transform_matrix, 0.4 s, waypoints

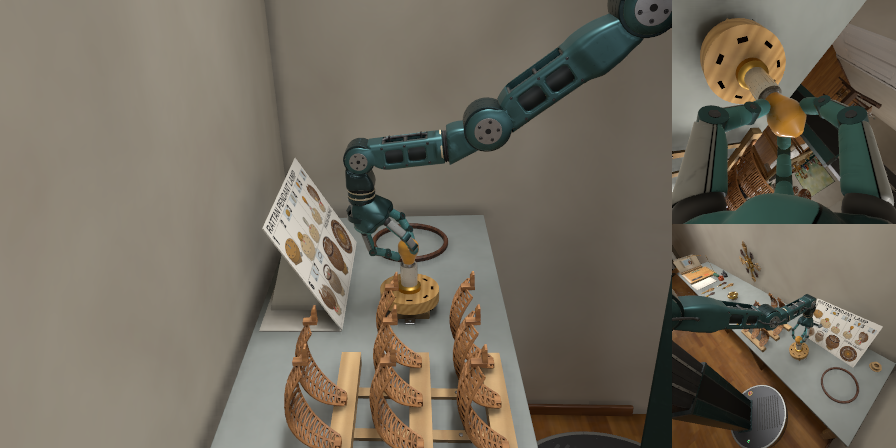R 449 231 164, -45 -43 -78, -56 -54 63, 41, tips 0 -27 151, 26 15 152, -26 15 152. Base. Camera -319 1245 855, 62 -65 -44, -74 -67 -7
matrix: 0.691 -0.563 -0.454 0.449 -0.723 -0.540 -0.431 0.231 -0.003 0.625 -0.780 0.164; gripper: 0.041; thumb: 0.000 -0.027 0.151; index: 0.026 0.015 0.152; middle: -0.026 0.015 0.152
base: 0.000 0.000 0.000

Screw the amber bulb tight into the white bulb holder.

matrix: 0.738 -0.523 -0.426 0.449 -0.675 -0.576 -0.461 0.231 -0.004 0.628 -0.779 0.164; gripper: 0.047; thumb: 0.000 -0.031 0.151; index: 0.029 0.017 0.151; middle: -0.028 0.017 0.151
